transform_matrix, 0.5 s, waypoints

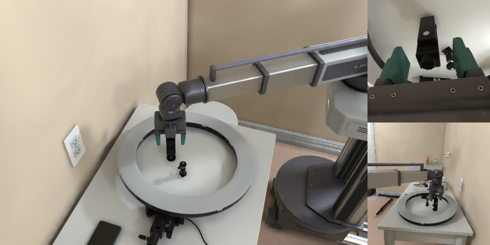R 633 419 857, 0 0 -100, -94 -34 0, 68. Camera 379 1099 1680, 21 -67 -72, -95 -30 1
matrix: 0.344 -0.939 0.005 0.633 -0.939 -0.344 0.000 0.419 0.001 -0.005 -1.000 0.857; gripper: 0.068

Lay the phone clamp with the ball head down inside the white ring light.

gripper: 0.022
